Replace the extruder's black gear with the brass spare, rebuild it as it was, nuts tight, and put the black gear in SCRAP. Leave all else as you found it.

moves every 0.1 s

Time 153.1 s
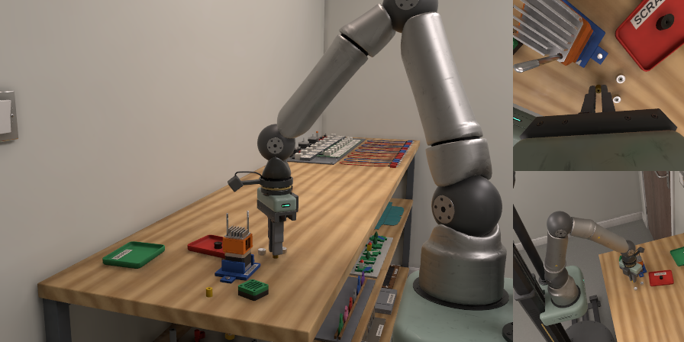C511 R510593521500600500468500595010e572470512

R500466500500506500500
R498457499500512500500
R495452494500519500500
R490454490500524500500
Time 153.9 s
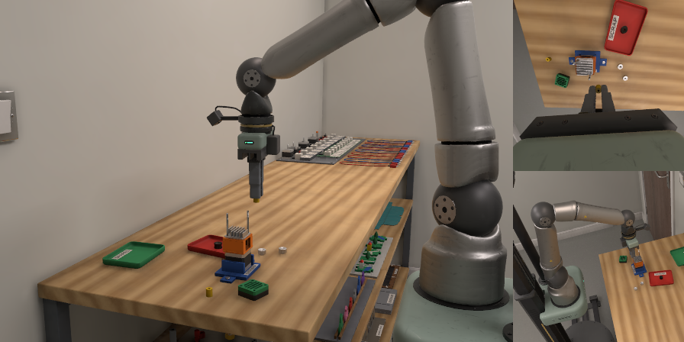C511 R499561511500600501526499596010e580464494

R485503487500513500500
R493508494500507500500
R498507498
hold
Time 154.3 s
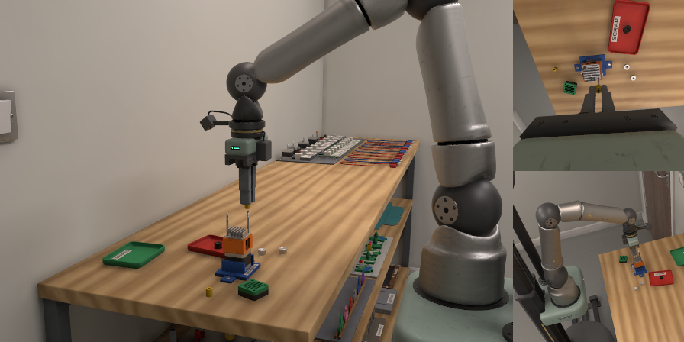C511 R496563508500600500535500593010e576465497

hold
hold
R500502500
R500504500
R500508501
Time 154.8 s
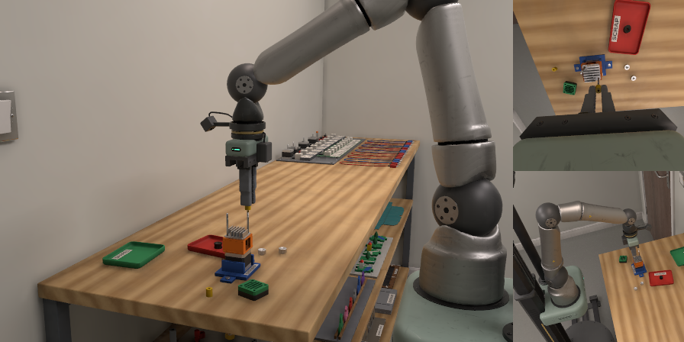C511 R496564508500600500535500594010e576465497

R500511500
R500513500
R500513500e496503510
R500513500
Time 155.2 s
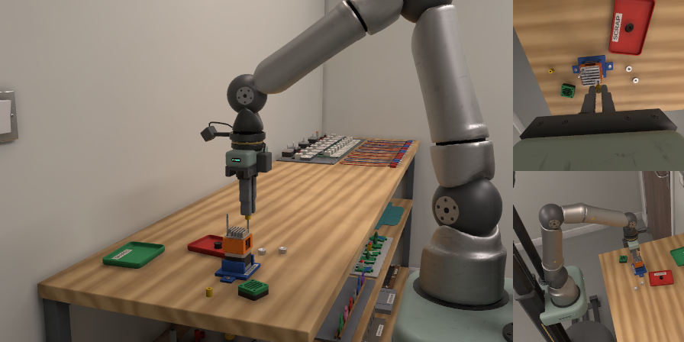C511 R496570508500600500535500594010e574466500

R500513500
R500512500
R500510500
R500508500
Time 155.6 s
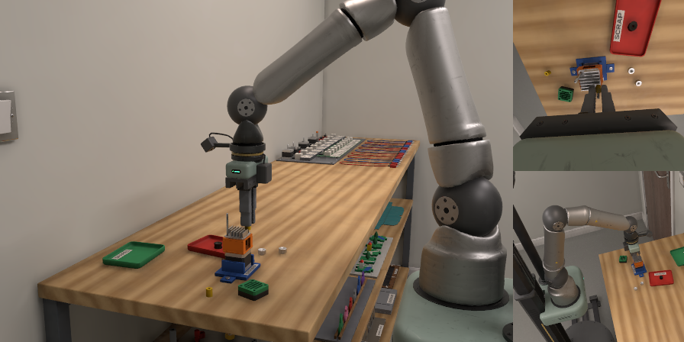C511 R496575508500600500535500594010e572467503

R500505500
hold
hold
R500500500500500500518
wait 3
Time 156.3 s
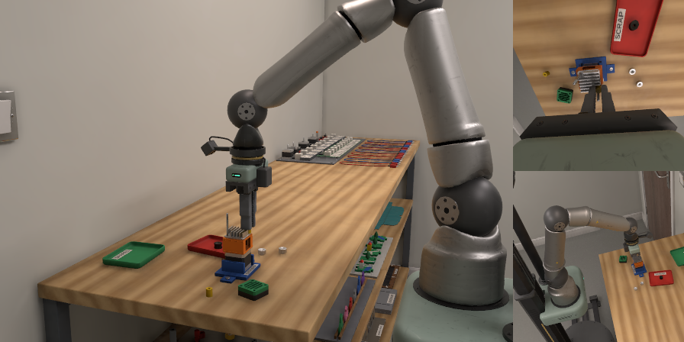C511 R496576508500600500535500594010e571468504

hold
hold
R500499500
R500490500
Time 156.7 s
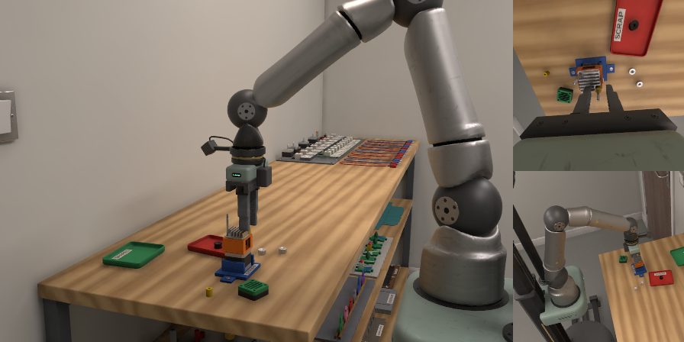C511 R496576508500600500535500594028e571468504

R500480500
R500471499
R499468498
R495475491
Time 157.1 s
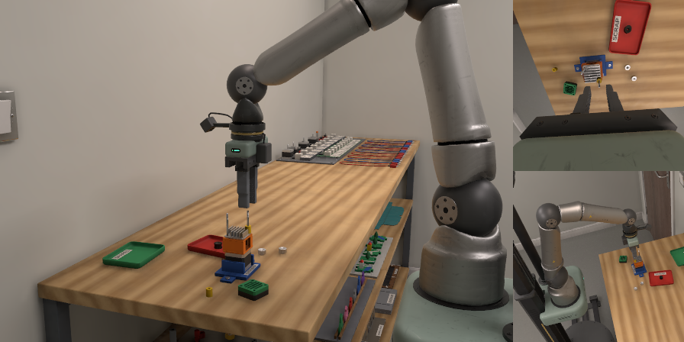C511 R496563508500600500535500593028e576465498

R490488483
R484502472
R480512464
R479521462
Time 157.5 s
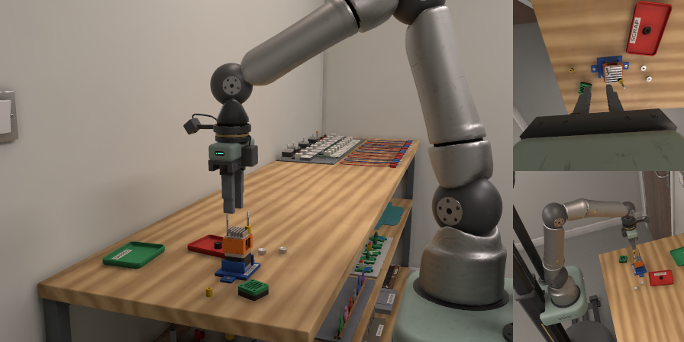C511 R488565494500600501535499594028e571467499

R480527463
R481532466e465514513
R483536470
R488538478
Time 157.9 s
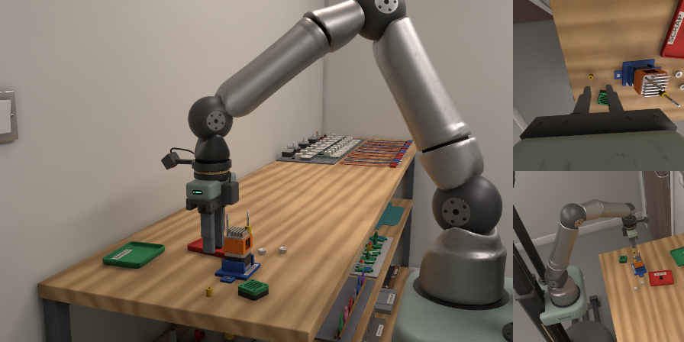C511 R480580480500600500535499594028e555473504

R492538485
R496529493
R499517498
R500507500
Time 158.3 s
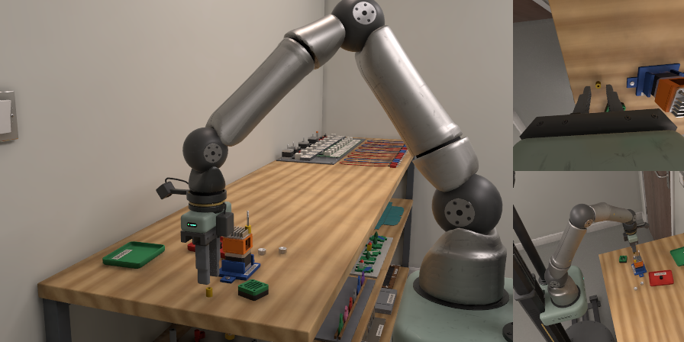C511 R479591477500600500535500594028e546478505

R500502500
hold
hold
R500505500
R501511500
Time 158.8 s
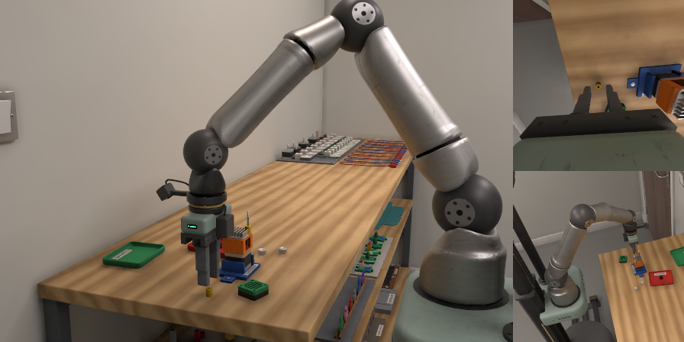C511 R479592477500600500535500594028e545478505

R501511500
R500508500
R500504500
R500502500
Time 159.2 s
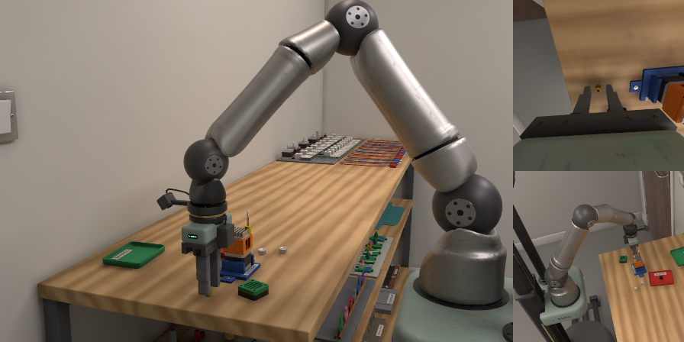C511 R479596477500600500535500594028e543480505

R500500500
R500500500500501500472
hold
hold
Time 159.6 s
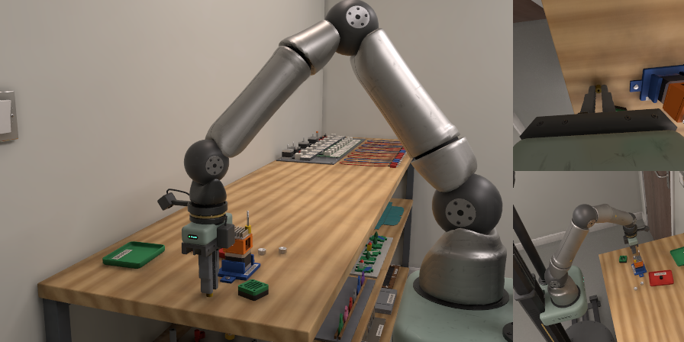C511 R479596477500600500536500593011e543480505

hold
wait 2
R500488500
R500475503
R503464511e524487503
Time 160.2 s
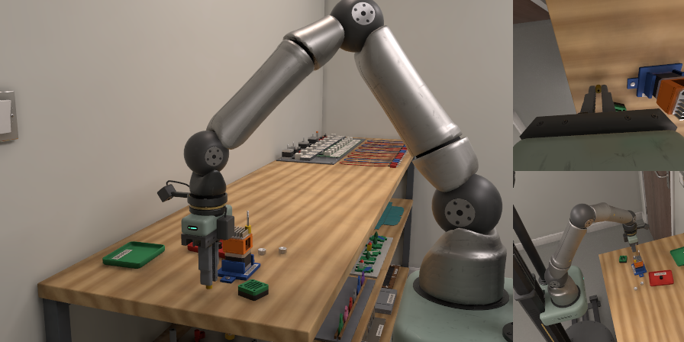C511 R479590478500600500536500593011e547478504

R505459519
R507457526499500500500
R508458530
R509461534
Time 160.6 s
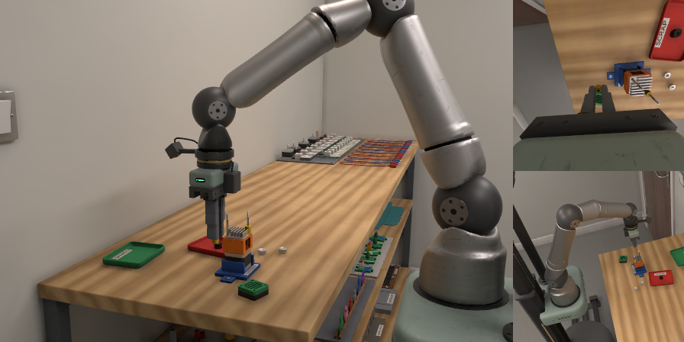C511 R482572489499600500536501593011e561471504

R509466535
R508478531
R506490525
R503501516
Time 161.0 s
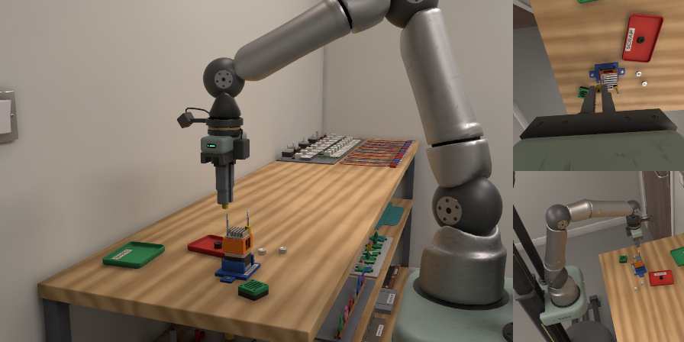C511 R486561502500600499536501593011e569468503

R502508507
R501507501
hold
hold
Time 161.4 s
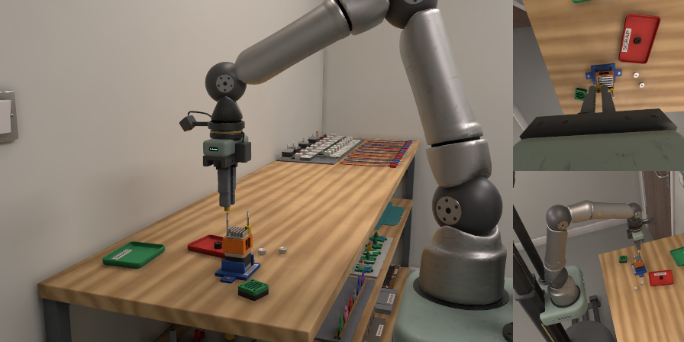C511 R486563504500600500536500593011e569468504

hold
R500502500
R500505500
R500509500
R500511500
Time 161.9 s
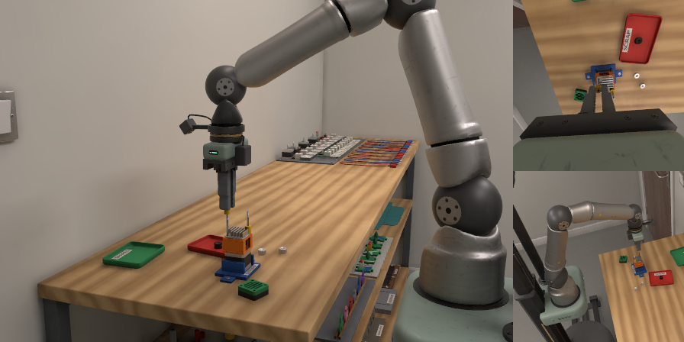C511 R486565504500600500536500593011e568468505

R500512500
R500513500
R500513500
R500513500e495504508
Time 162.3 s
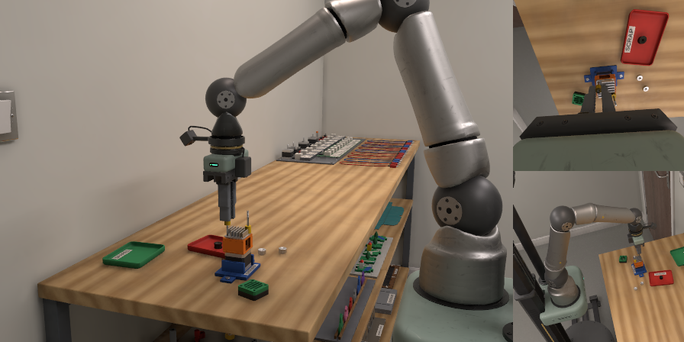C511 R486571504500600500536500593011e566470506

R500512500
R500510500
R499507500
R500505500
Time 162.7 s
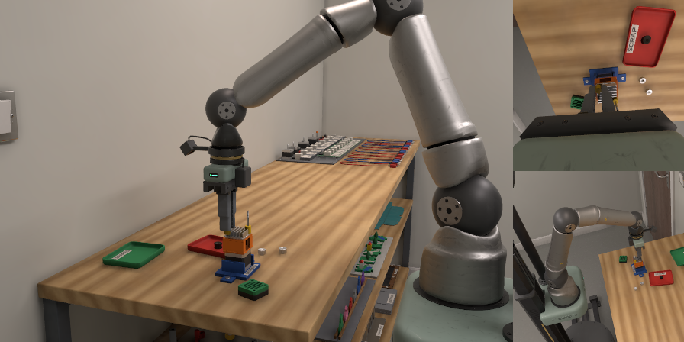C511 R486576504500600500536500593011e564471509

R500503500
hold
hold
R500501500500499500517
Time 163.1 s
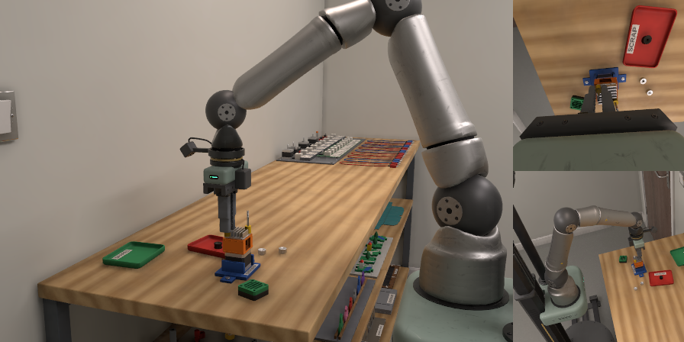C511 R486576504500600500536500593011e564471509

hold
hold
hold
R500495500
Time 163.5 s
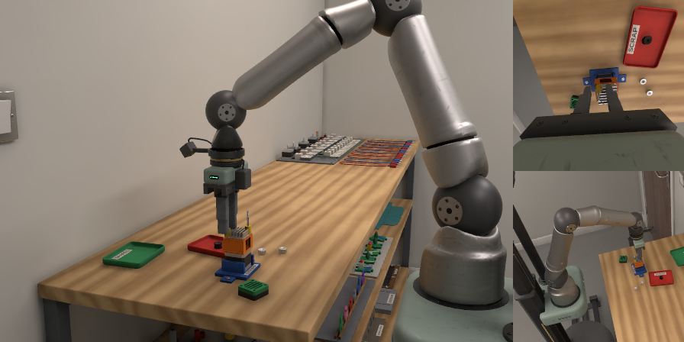C511 R486576504500600500535500594028e564471509

R500485500
R500475500
R500470500500501500500
R502476496500502500500
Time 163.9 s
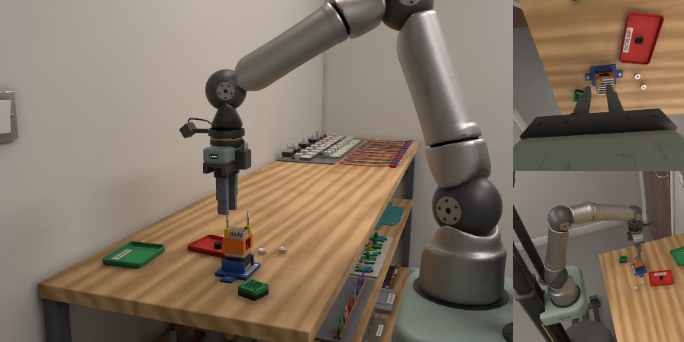C511 R486565504500600500536500593028e568469505

R506489487500504500500
R511504477500507500528
R516517468500510500500
R519527464500512500500
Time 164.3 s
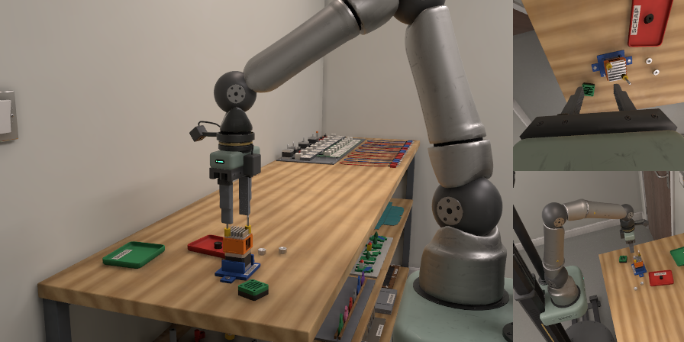C511 R492569492500600500548500588056e571467499

R518532464500513500500
R515536469500513500500
R513539475500512500500
R509534484500509500500
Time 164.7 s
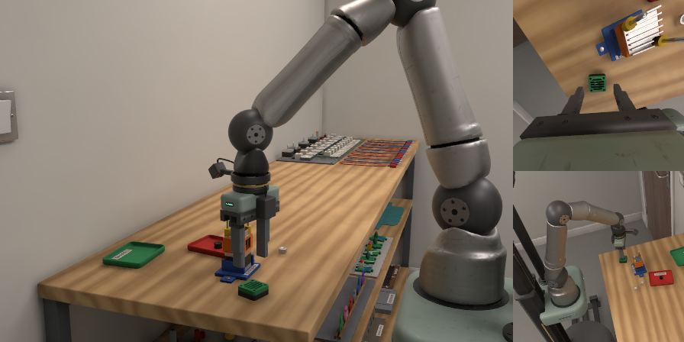C511 R498585480500600500563500578056e566468497

R503524493500505500500e484507508
R500513498
R500505500
hold
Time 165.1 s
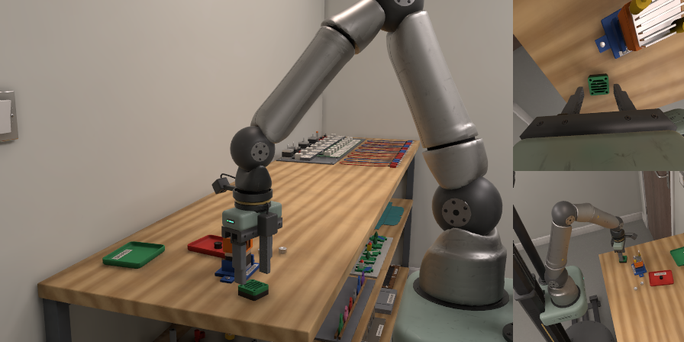C511 R499590479500600500565500576056e562470499

hold
hold
R500504500
R500508500499499500500
R500512500
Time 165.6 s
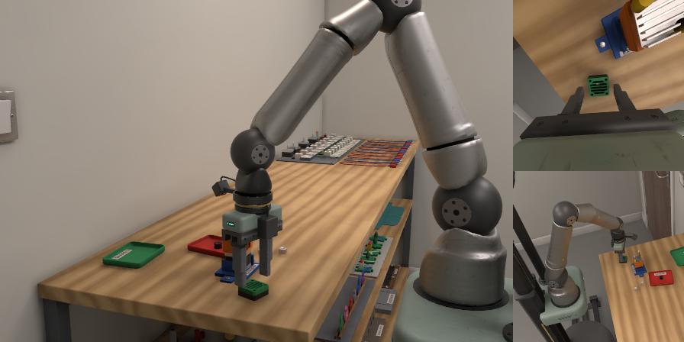C511 R499592479500600500565500576056e560470500

R501514501500500500500
R500512500
R500508499
R500504500
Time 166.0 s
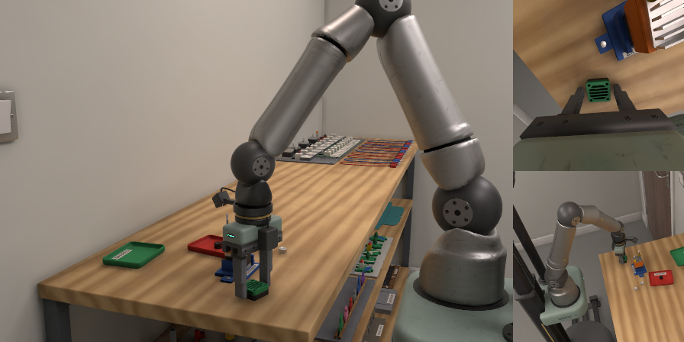C511 R499597479500600500565500576056e557472501

hold
hold
R500500500500500500460
R500500500500500500460
R500500500500500500460
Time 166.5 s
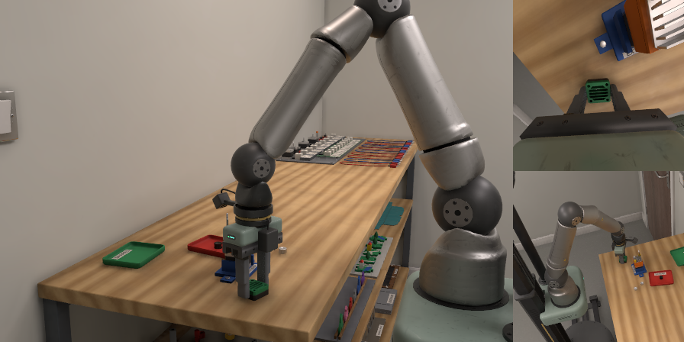C511 R499597479500600500565500576041e556472501

R500500500500500500490
R500500500500500500490
R500500500500500500490
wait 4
R500488500500499500500
R500474501500497500500
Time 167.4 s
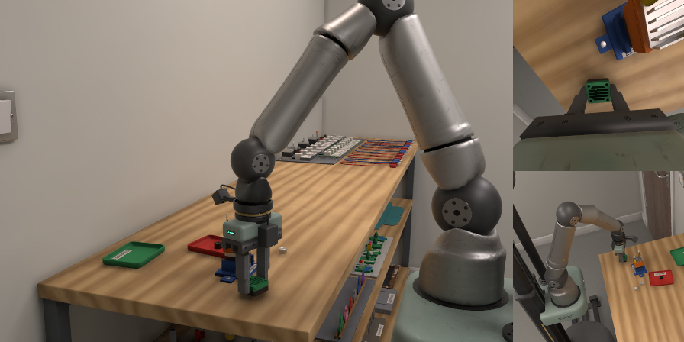C511 R499594479500600500564500577041e558471501

R499462504500494500500
R497454508500492500500
R496451515500490500500
R494453522500489500500
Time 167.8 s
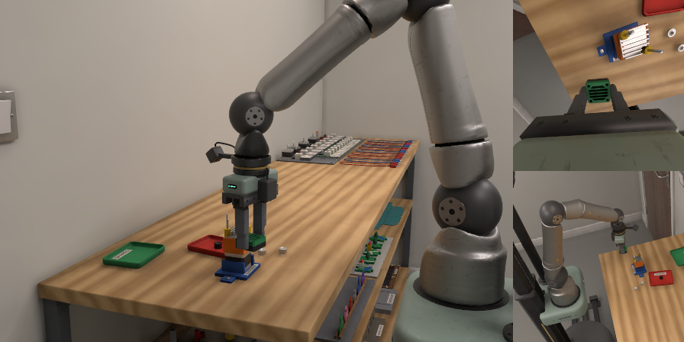C511 R498573484499600500553501585041e572466495

R491461531500490499500
R489470538500490499500
R487483543500490500500e497503517
R488495541501492500500
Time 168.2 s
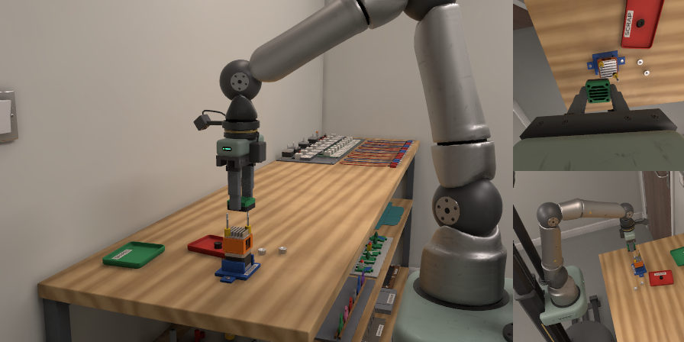C511 R493562501500600500539500592041e575465497

R492505528501494500500
R496510512500496500500
R499507504
hold
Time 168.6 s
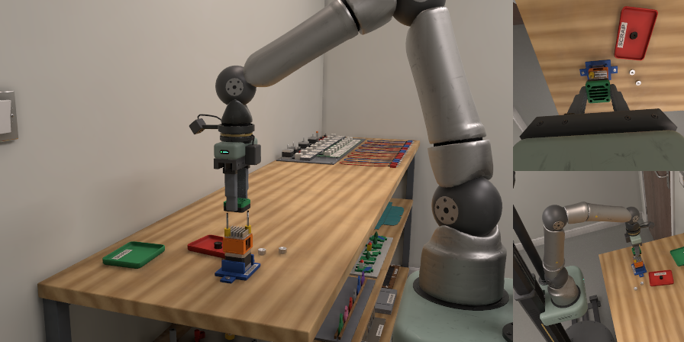C511 R491565506500600500535500594041e572467502

R500500500
hold
hold
R500502500
R500504500
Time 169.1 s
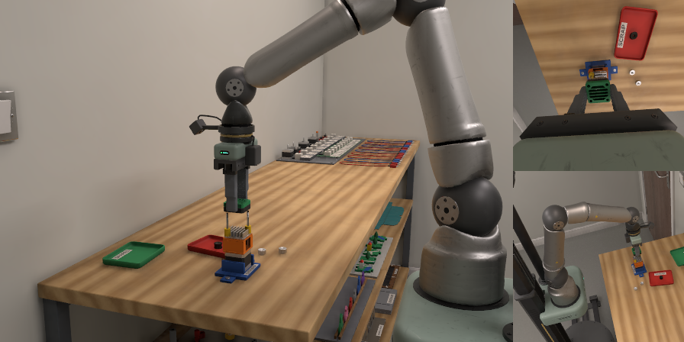C511 R491566506500600500535500594041e572467503

R500507500
R501510499
R500513500
R500512500
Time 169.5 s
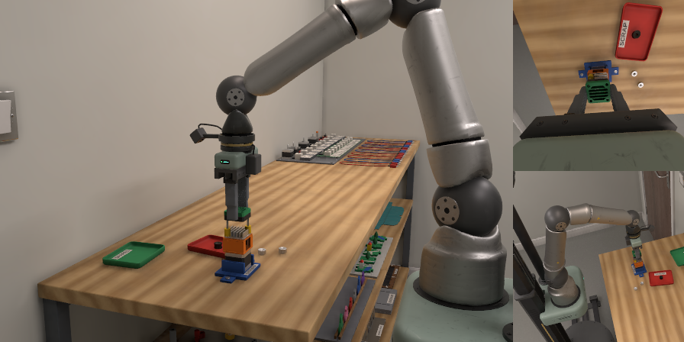C511 R491570506500600500535500594041e571468504

R500511500
R500510500
R500507500
R500504500
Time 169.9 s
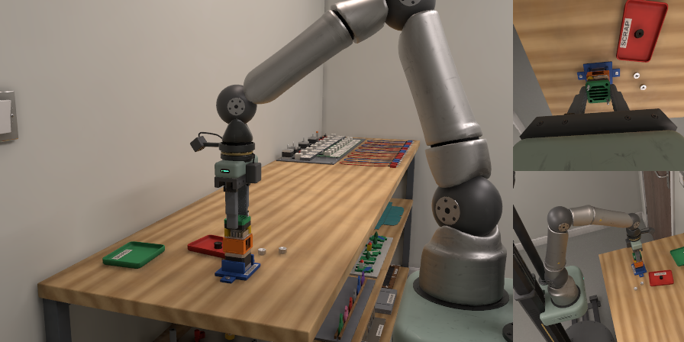C511 R491574506500600500535500594041e569469506

R500502500
hold
hold
R500501500500500500515
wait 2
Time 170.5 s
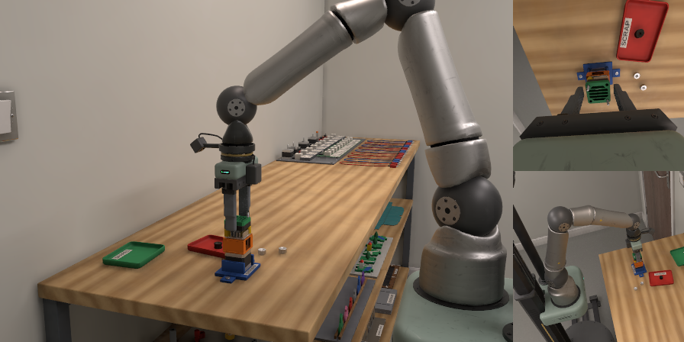C511 R491574506500600500535500594056e568469506

hold
R500494500500499500500
R500483500500497500500
R502475504500489500500
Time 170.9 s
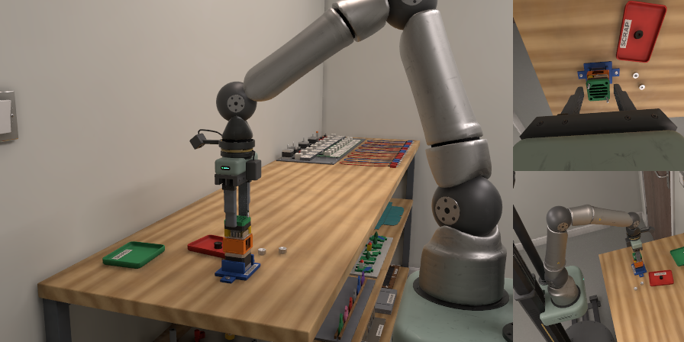C511 R491571506500600500533500594056e570468505

R505471510500476500500
R509476519500467500472
R514489527500463500500e515497502
R516506533500459500500
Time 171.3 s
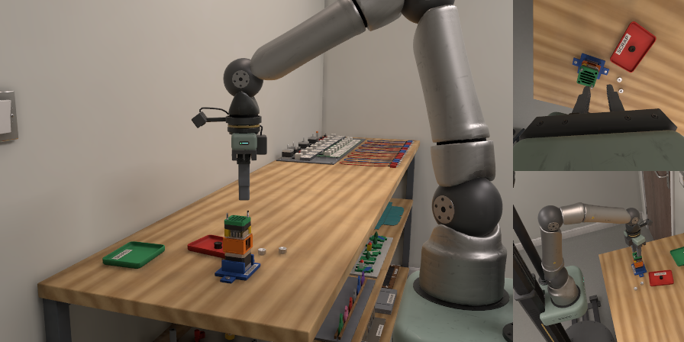C511 R495561514500600500488500599028e577466502

R517521536500455500500
R516533532500452500500
R513541526501450500500
R508544518501454500500e496517542
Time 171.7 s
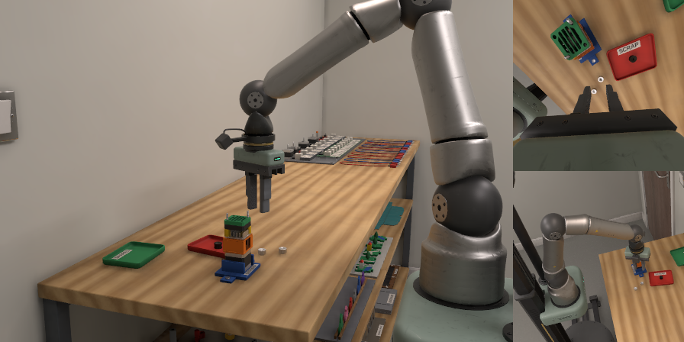C511 R502575528500600500425500567028e578469514

R504544509500461500500
R502536504500473500500
R501523500
R501512499500498500500
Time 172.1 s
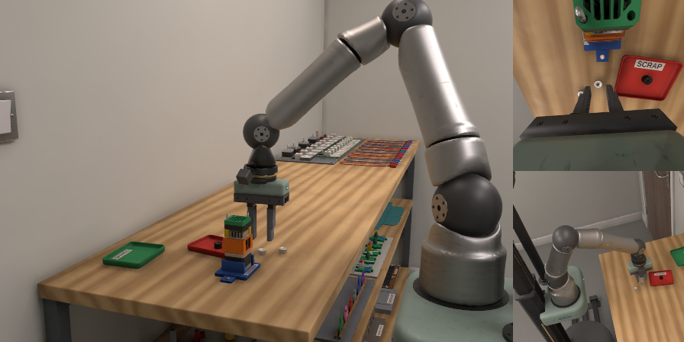C511 R503590531500600500405500531028e574476528

hold
R500501501
hold
hold
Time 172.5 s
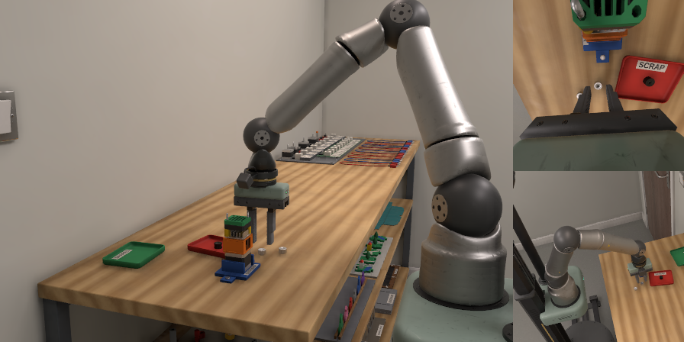C511 R503592531500600500405500531028e574477529

R500507500
R500514500
R500514500
R500510500501500501500
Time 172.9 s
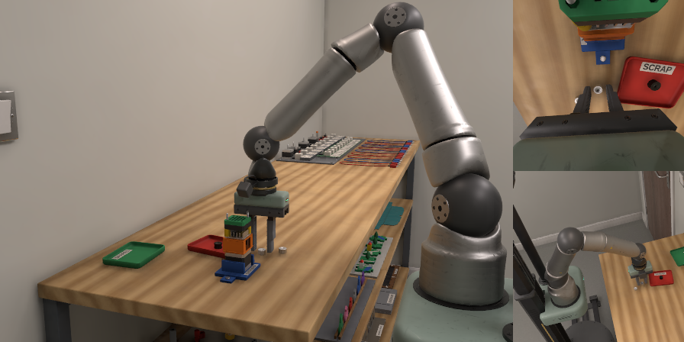C511 R503597531500600500405500531028e571478530

hold
R500501500500500500500
hold
R500500500500500500472
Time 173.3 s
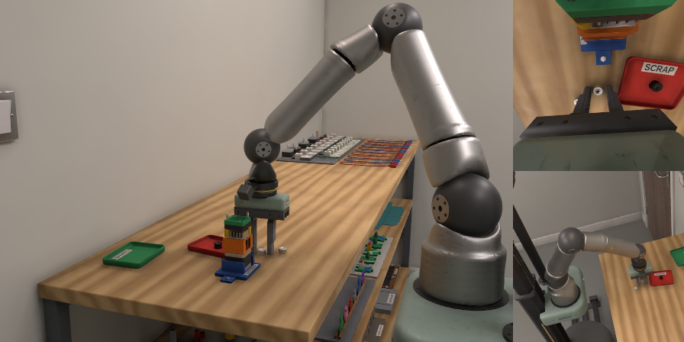C511 R503597531500600500405500531026e571479531

hold
hold
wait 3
R500488500500494500500
R500476499500485500500
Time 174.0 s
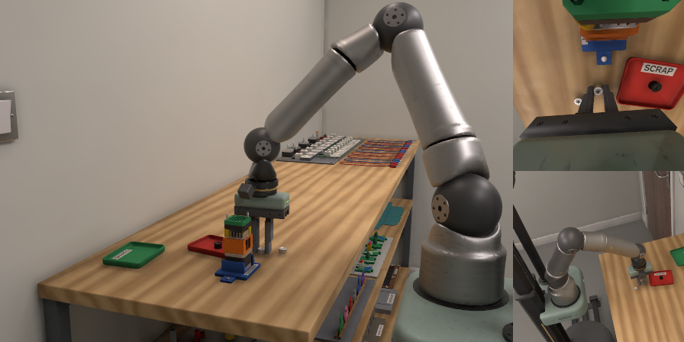C511 R503595531500600500404500527017e572478530

R500468498500469500500
R499465497500454500500e522498506
R498463494500448500500e521502510
R496463491500447500500
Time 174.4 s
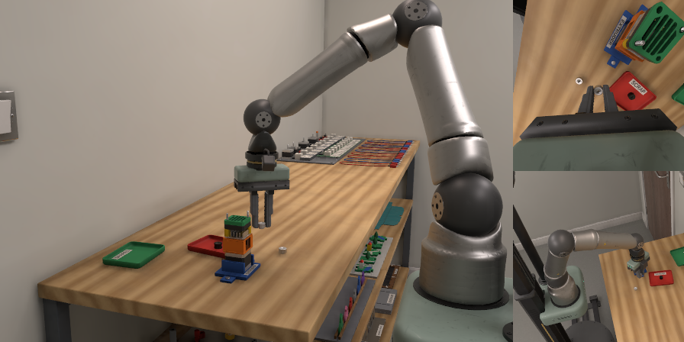C511 R502580529499600500406499466017e581476531

R495465486500447499500
R495468482500447499500
R493472477500447500500
R491477473500447500500
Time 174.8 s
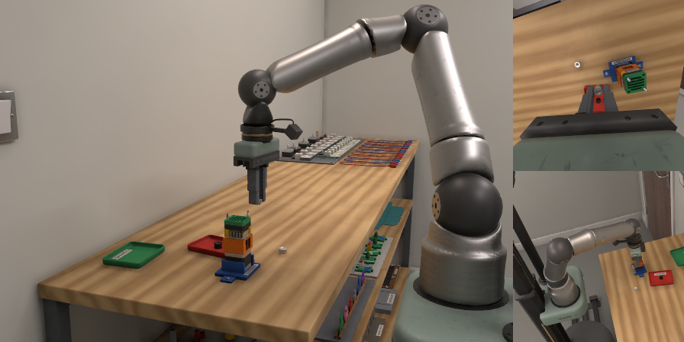C511 R500565521499600501460500408017e585480537

R489488469500448499500
R490498469499452499500e475531532
R493505478499465500500e477537536
R497510491500479500500e483532527
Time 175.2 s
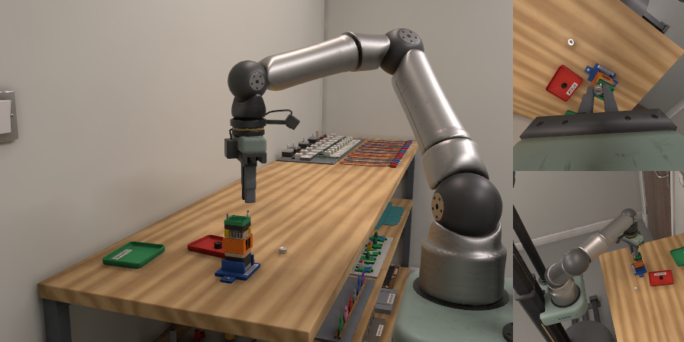C511 R496563509500600500528500404017e576492550

R499507496500490500500e491518514
hold
hold
hold
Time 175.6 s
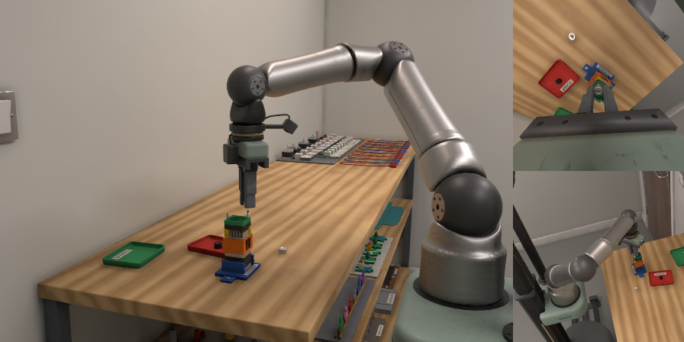C511 R496565508500600500536500407017e574497553

R500502500
R499503500
R499504500
R500506500
